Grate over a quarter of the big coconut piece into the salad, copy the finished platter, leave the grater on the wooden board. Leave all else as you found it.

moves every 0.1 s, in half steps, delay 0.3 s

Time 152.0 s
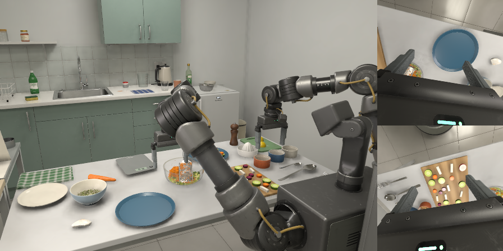C517 R586607528500600500407500462110e649533488 L486613498500600500407500462110e497548436

hold
R500498500 L500498500
R500492500e500492500 L500492500e500492500
R500486500e500484500 L500486500e500486500
R502478499e500478500 L502478499e499478498
R502472499e500472500 L502472499e499472498
R500464500e500464500 L500464500e500464500
R500460500e500460500 L500460500e500460500
R500454500e499458498 L500454500e503458500
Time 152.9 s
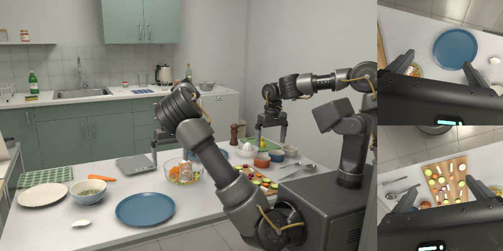C517 R586604528500600500407500462110e649531488 L486610498500600500407500462110e497545436

R500448500e499458496 L500448500e507454502
R500450500e500456497 L500450500e507454502
R502456499e500458500 L502454499e501458502
R500460500e500460500 L500458500e500460500
R500462500e500460500 L500462500e497460500
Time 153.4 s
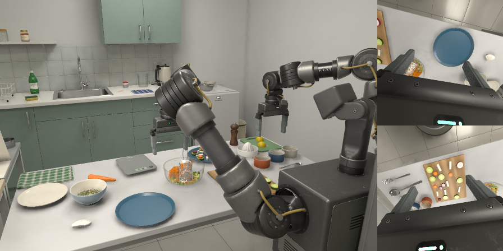C517 R586592528500600500407500462110e649520487 L486599498500600500408500462110e498534436

R500460500e500458500 L500462500e497460500
R500458500e501458502 L500458500e500458500
R500456500e500458500 L501456502e501458502
R500460500e500458500 L501458502e500458500
R500458500e500458500 L500458500e500458500
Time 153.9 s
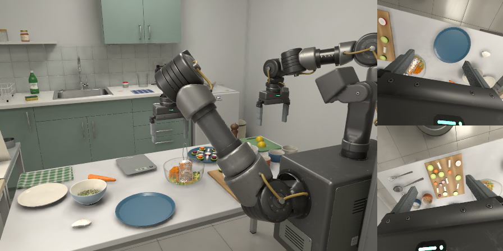C517 R586581528500600500407500462110e649509487 L486587498500600500407500462110e498523436

R500458500e501458502 L499458498e499458498
R502456499e500458500 L502456499e500458500
R502458499e500458500 L502458499e500458500
R500460500e500458500 L500460500e500458500
R500460500e500458500 L500460500e497460500
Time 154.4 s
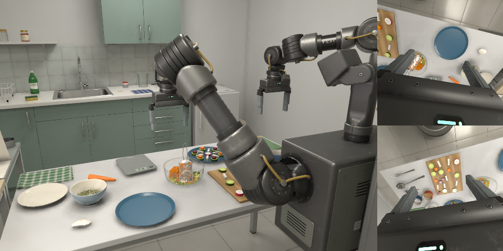C517 R586569528500600500407500462110e649497487 L486576498500600500407500462110e498511437

R500458500e500458500 L500456500e500458500
R500458500e500458500 L500458500e500458500
R500460500e500458500 L500460500e500458500
R503456500e500458500 L501458502e500458500
R500456500e501458502 L501458502e500458500
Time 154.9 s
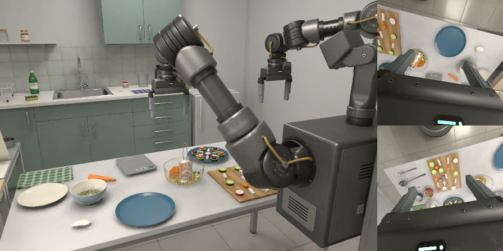C517 R586558528500600500407500462110e649486487 L486564498500600500407500462110e498500436

R500458500e500458500 L502456499e500458500
R500460500e500458500 L502458499e499458498
R502458499e500458500 L500458500e499458498
R502458499e500458500 L500458500e500458500
R500458500e500458500 L500458500e500458500
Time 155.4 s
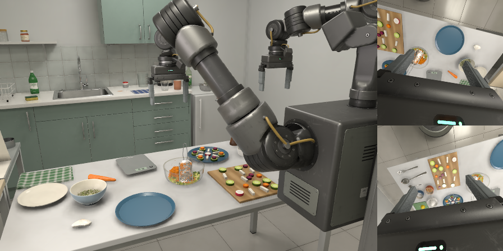C517 R586547528500600500407500462110e649475488 L486553498500600500407500462110e498489437

R500456500e500458500 L500456500e500456500
R500458500e500458500 L500458500e500458500
R500458500e500458500 L500458500e500458500
R500456500e500458500 L500456500e500458500
R500458500e500458500 L502458499e500458500
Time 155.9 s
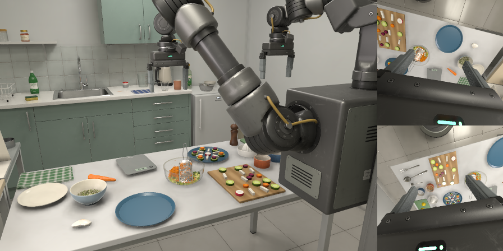C517 R586535528500600500407500462110e649463487 L486541498500600500407500462110e498477436

R500458500e500458500 L502458499e500458500
R502460499e500458500 L500458500e500458500
R502462499e501458502 L500460500e497460500
R500464500e500460503 L500466500e494462500
R500470500e500462506 L500472500e493466498
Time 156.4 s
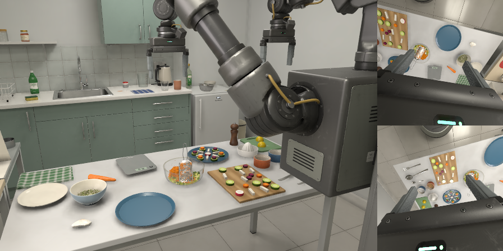C517 R586524528500600500407500462110e649452487 L486530498500600500407500462110e498466436

R500478500e500472503 L500478500e496474498
R501486502e500484500 L500486500e499484498
Le500494500
hold
hold
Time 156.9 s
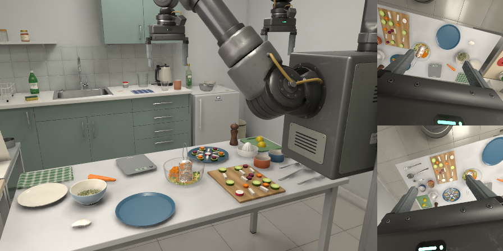C517 R586515528500600500407500462110e649442488 L486522498500600500407500462110e497456436

B500500501
B503500506
B507500514
B511500523
R494500502 L496500501 B515500531
B519501539
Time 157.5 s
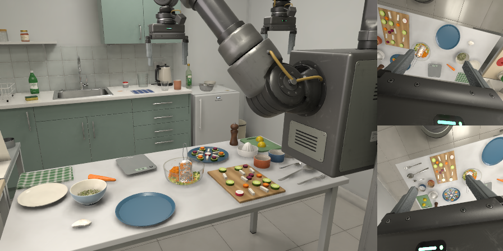C517 R586514528500600500408500462110e648441489 L486521498500600500408500462110e497456436

B523501548
B526501554
B528502559
R499500498 L499500498 B531502566
B534502571
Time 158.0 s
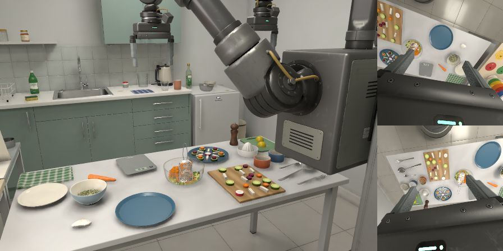C517 R568514531500600500413500450110e635441500 L473521488500600500413500450110e492456428

B536503574
R496500501 B537503578
B539503579
L500500497 B539503580
B539503581
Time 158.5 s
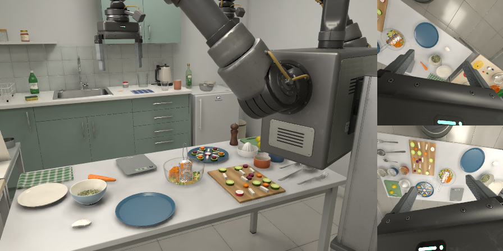C517 R533514529500600500429500430110e605441516 L451521463500600500429500430110e485456410

B539503581
B539503580
B538503578
B536503575
B534503571
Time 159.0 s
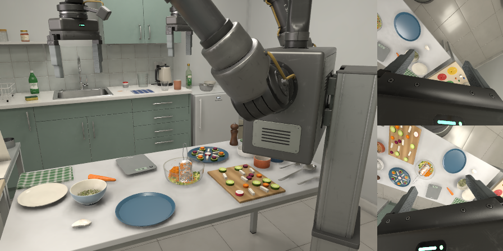C517 R492514516500600500453500411110e565441525 L434521428500600500453500411110e483456388

B531503564
B529502558
B526502552
L503498503 B523502547
B519502539
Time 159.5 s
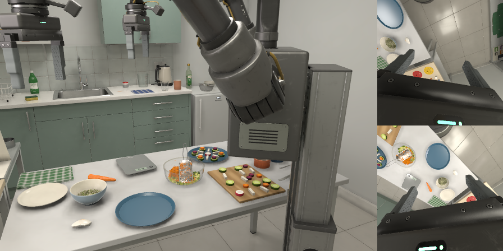C517 R460514493500600500480500402110e528441523 L429521393500600500480500402110e487456368

L501498502 B515501531
R504498502 L501498502 B511501522
B507501516
R505498506 L502498506 B503501510
B500501513
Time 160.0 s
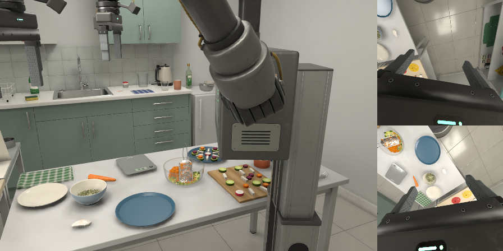C517 R444514476500600500496500400110e507441517 L430521372500600500496500400110e492456357

R503500503 B500501528
R500500497 L505498496 B500501546
B500501556
R501500489 B500501558
B500501550
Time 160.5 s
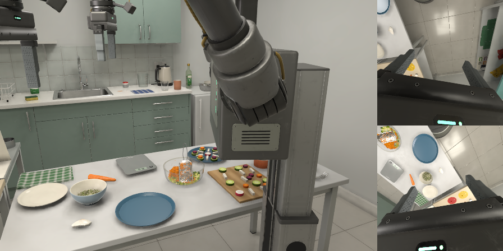C517 R442514471500600500502500400110e502441514 L434521366500600500502500400110e495456354

B499501534
B499501514
R499500514 L495496512
hold
R497500503
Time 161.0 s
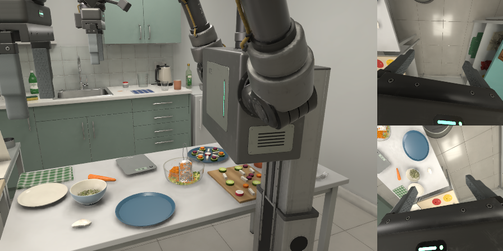C517 R443514447500600501521501402110e493441502 L454521343500600501521501402110e517456344

L502502496
hold
hold
hold
hold
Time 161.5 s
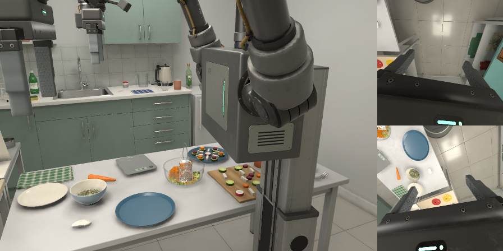C517 R442514449500600500521500402110e493441503 L453521345500600500521500402110e517456344

R498500501 L498500501
R500504500500502500500 B500500500
R494520502500514500500
R487538509500528500495
R483550514500536500500
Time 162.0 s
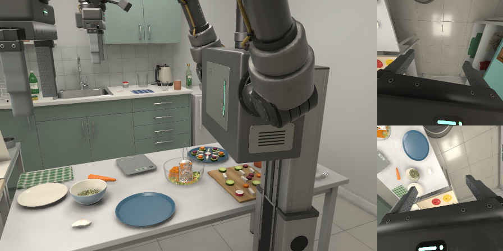C517 R443514449500600500521500402110e493441503 L454521345500600500521500402110e517456344

R482552516500538500493e453518516
R483550514500540500500e445522518
R483546511500538500497e445526518
R485544510500538500500
R488546510500538500500e455526515
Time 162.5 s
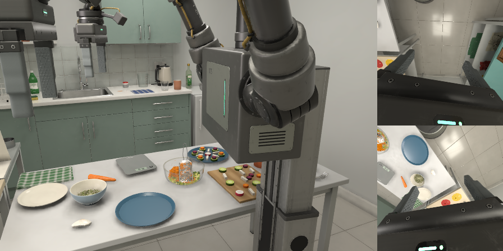C517 R440523450500600500500500400103e485444505 L454521344500600500521500402110e517456344

R485550513500538500500e454528513
R480556514500538500495
R479562515500538500500
R479564515500538500500
R480560514500538500500
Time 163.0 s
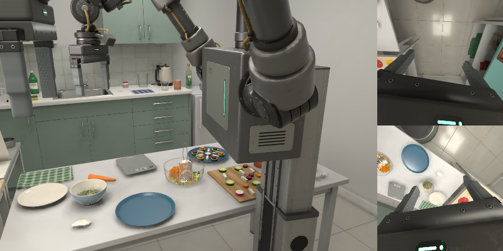C517 R435537454500600500461500408100e471451509 L454521344500600500521500402110e517456344

R482556513500538500495
R483554514501538502500e456542513
R483552514501538502500e455546515
R482552513498538501500
R482552513498538501495
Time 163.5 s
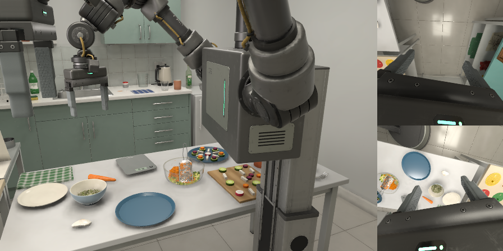C517 R430553457501600500431501428090e460460511 L454521344500600500521500402110e517456344

R483554514500538500500
R482554513500538500500
R482552513500538500500
R482552513500538500495
R482554513500538500500
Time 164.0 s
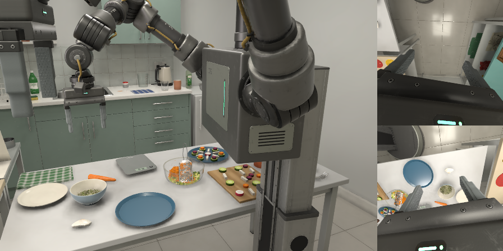C517 R425568461500600500410500457085e450471514 L454521344500600500521500402110e517456344

R483552511500538500500
R485552513500538500500e472550510
R483552514501538502495e472556513
R482554513501536502500e475554511
R482554513500536500500e480548507
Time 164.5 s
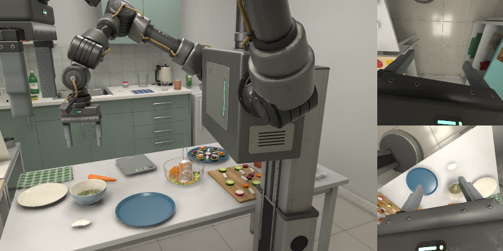C517 R420582465501600500400501491080e442483516 L454521344500600500521500402110e517456344

R482552513498538501500e484542506
R483552514498538501496
R483554514500538500500
R483556514500538500500
R480560514500538500500
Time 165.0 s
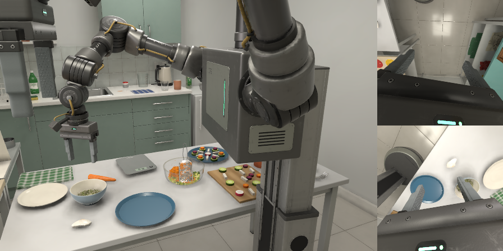C517 R416596468500600500403500523075e436496518 L454521344500600500521500402110e517456344

R479562515500538500497
R479562515501538502500
R480558514501538502500
R483552511498538501500
R485546510498538501500
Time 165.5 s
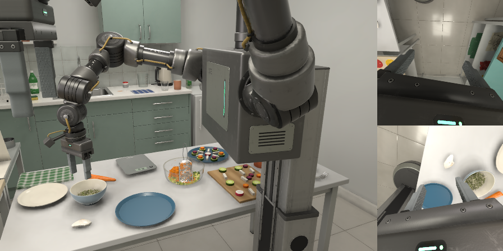C517 R411611471501600500417501556068e432510519 L454521344500600500521500402110e517456344

R486544512500538500500
R485546513500538500500
R483548511500538500500
R483550511500538500500
R483550511501536502500
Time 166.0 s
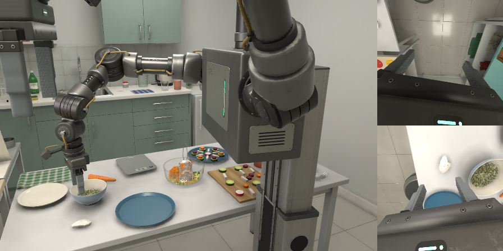C517 R406627475500600500445500584068e431523520 L454521344500600500521500402110e517456344

R486544512501532502500
R492526506498518501500
R498508501498506501500
R500498500
hold
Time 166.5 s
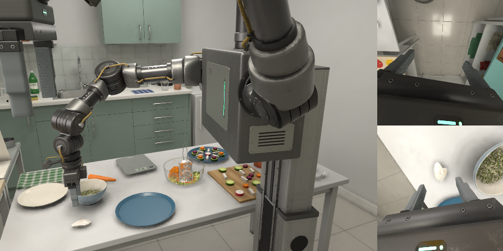C517 R401640478500600500476500597068e431535519 L454521344500600500521500402110e517456344

hold
hold
R498522501500502500500
R497544503500504500500
R498550501
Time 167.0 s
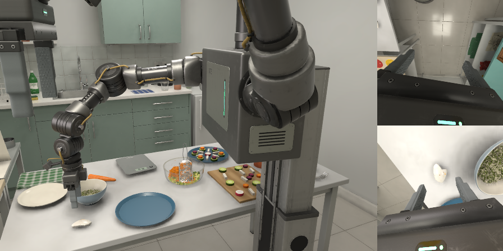C517 R401641479500600500479500598068e431536520 L454521344500600500521500402110e517456344

R498544501
R500542500
R500542500
R500544500e507528481
R500542500
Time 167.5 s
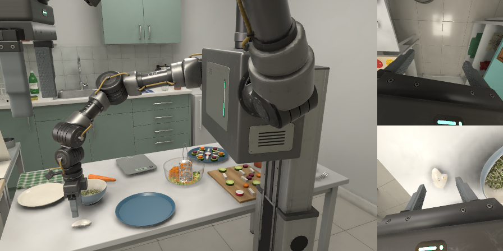C517 R400650479500600500481500598068e432543517 L454521344500600500521500402110e517456344

R500540500
R502538499e512542490
R500524500e509530495
Re503512500
hold
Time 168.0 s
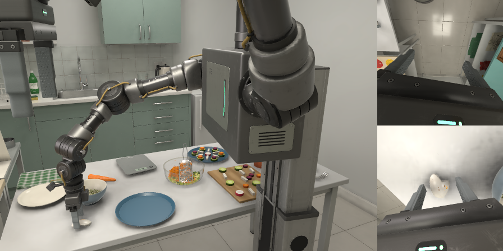C517 R400663479500600500481500598068e434552512 L454521344500600500521500402110e517456344

R501498502500500500460
R501498502500500500460
R500500500500500500460
R500500500500500500460
R502500499500500500460
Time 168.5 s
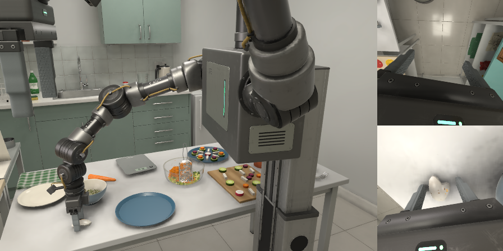C517 R400665479500600500481500598068e435555512 L454521344500600500521500402110e517456344

R500500500500500500490
R500500500500500500490
R500500500500500500490
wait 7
R500462500
R500424500
R500396500 L501498502
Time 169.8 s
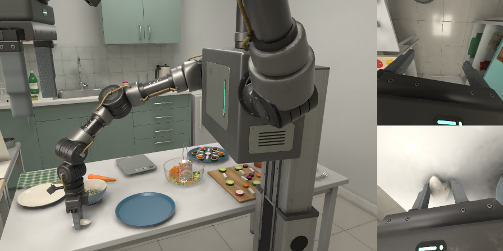C517 R400665479500600500481500598045e435555512 L454521344500600500521500402110e517456344

R503390500
R502388487
R505396469
R510408444
R515422425
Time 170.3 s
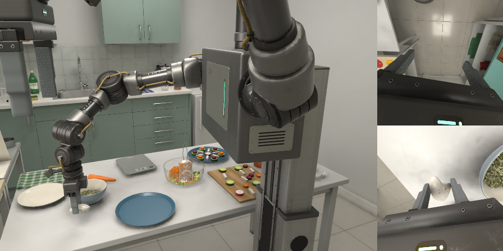C517 R400645479499600500481500598045e431541520 L454521344500600500521500402110e517456344

R516428413
R515430416
R515436425
R514448439
R506468464e508478467
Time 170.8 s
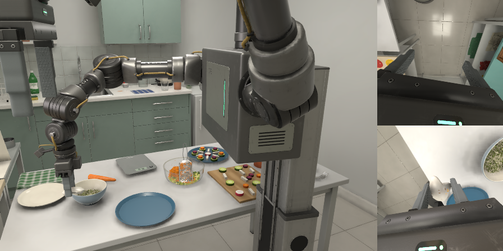C517 R403622463500600500481500598045e431526511 L454521344500600500521500402110e517456344

Re504488486
R500500500
hold
hold
B500500496
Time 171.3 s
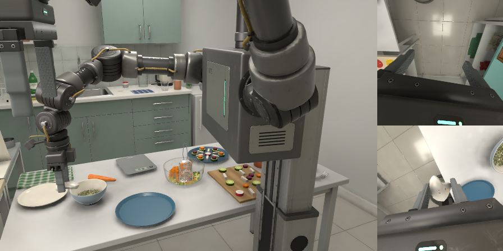C517 R406610450500600500481500598045e433519500 L454521344500600500521500402110e517456344

B500500488
B500500479
R498500504 B500500470
L497498505 B500500462
L497500505 B500500454
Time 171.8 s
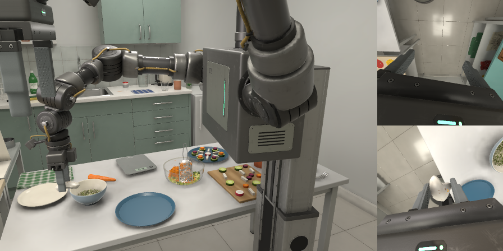C517 R406610452500600500482500598045e434519502 L453521345500600500520500402110e515456345

R500500503 B500500448
B500500442
L501498502 B500500436
B500500430
R501500504 B500500427
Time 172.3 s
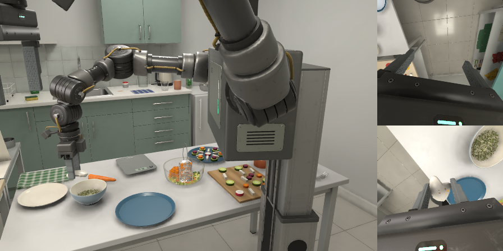C517 R406611475500600500497500600045e441519520 L436521363500600500505500400110e498456352

B500500423
L501500502 B500500419
B500500418
B500500417
B500500417
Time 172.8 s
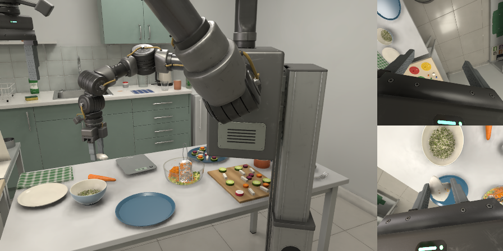C517 R415611514500600500523500597045e461519549 L414521398500600500478500402110e471456371

B500500418
B500500421
B501500423
L502498499 B501500427
B500500431
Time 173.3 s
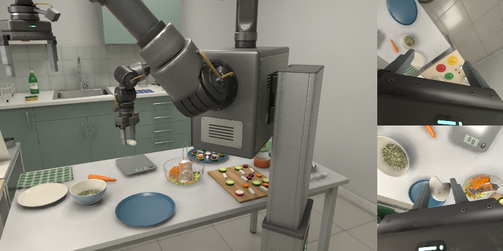C517 R438611555500600500552500585045e492519574 L402521445500600500449500414110e448456402

B500500437
B500500442
R500498497 B500500449
L499500496 B500500456
B500500464
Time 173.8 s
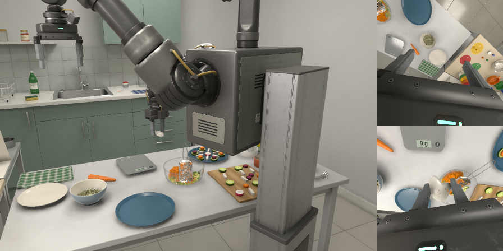C517 R467611584500600500573500568045e525519587 L403521487500600500428500430110e436456433

B500500473
R497498497 B500500481
L499500496 B500500490
hold
R499500498
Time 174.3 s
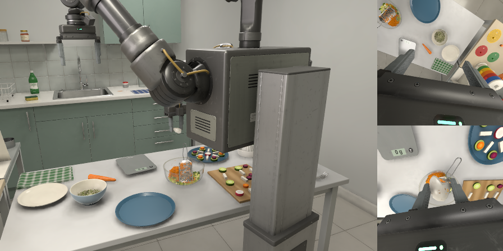C517 R487611596500600500583500556045e544519590 L409521510500600500418500442110e433456452

hold
hold
hold
R492502496499490511500 L515526524502504493491e496506511
R481502490498482520500 L530554548503510485480e484520524
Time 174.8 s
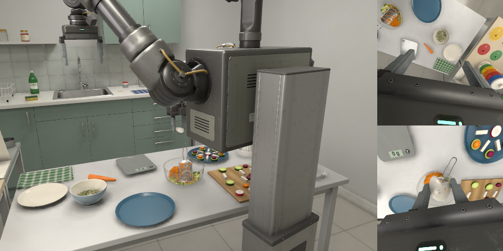C517 R489610596500600500584500555045e546519590 L409521512500600500417500444110e433456454

R477502488498478525500 L537572563504514480500e469536537
R475502489498476528500 L540578571506514479483
R474502488501476528500 L541582573506514479500
R473502486501476528500 L542578572506512479489
R473502484502476527500 L544580570507512481500e462570554
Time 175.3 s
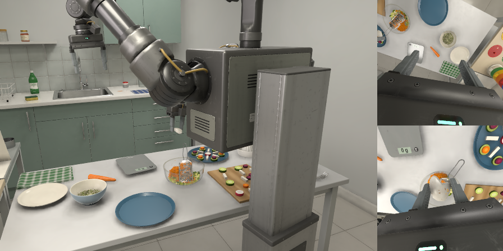C517 R486611595488599499577510564045e551520593 L414530520509600501414508449090e430459458

R474500485503478529500 L544580570509512479489e464576554
R473498486503478529500 L541578570509512479500
R474500488503478529500 L541580573510514478491
R476500487506478529500 L542580574510514478500
R476500487509480529500 L542578572510512481492
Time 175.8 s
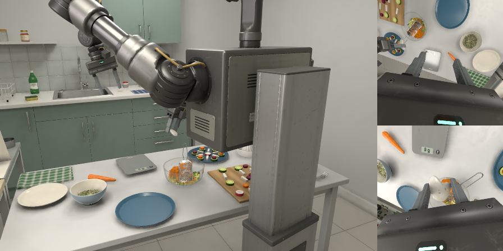C517 R479611591464593495556526579045e561524599 L426552539528596504412527460058e420476473

R476500487509480529500 L542578572510510481500
R476498487509480529500 L540578571510510481500
R476498487510480531500 L540578571513512481500
R476500487512482529500 L541576570514512480500
R476500487513484531500 L539570564513510481500
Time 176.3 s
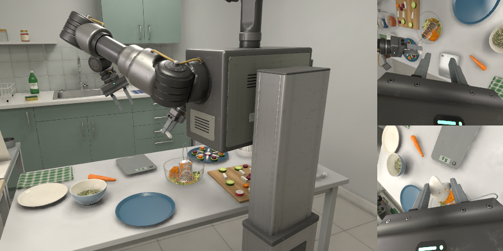C517 R472611588442581491531532590045e569531602 L437573558546589507415546473041e419496489

R476498484513484531500 L530558554510508484500
R476496484513484531500 L516532531
R477496485515486530500 L506510510
R477496485516488531500
R477496485516488531500
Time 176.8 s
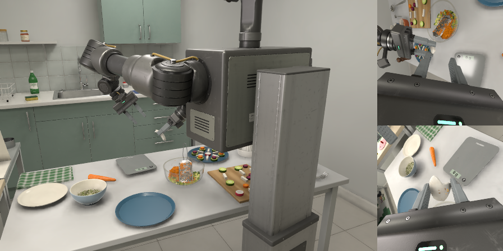C517 R465611584424564488507526596045e575541603 L447592575561579509423562487041e426516506

R480498488516488528500e501536492
R484498490514490525500e498530491
R492498494507494515500
hold
hold
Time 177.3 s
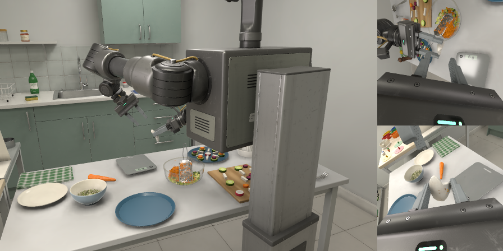C517 R459610580411543486490511599045e576552601 L448593576562578510423563487041e427518507

hold
L517522501502500499500
L534542506
L538548507e500526506
R500500500 L534542506501500502500
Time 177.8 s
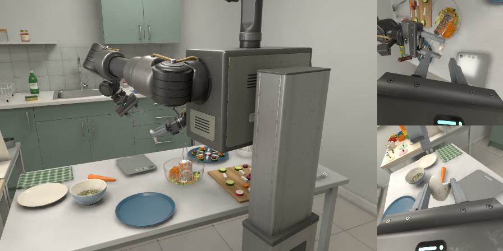C517 R458610580409538485487507599045e576554600 L448593576562578510423563487041e427518507

L529536504
L527532504
L525530505
L524528503
L515518503
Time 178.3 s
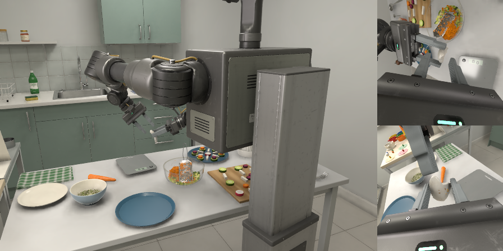C517 R458610580409538485487508599045e576554600 L456604578562578511423563488041e427525508

hold
hold
L499498498500500500460
L499500498500500500460
L500500500500500500460
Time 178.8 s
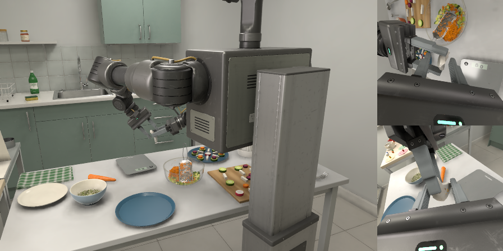C517 R458610580409538485487508599045e576554600 L461610579562578511423563488041e428529509

L502500499500500500461
hold
hold
hold
hold
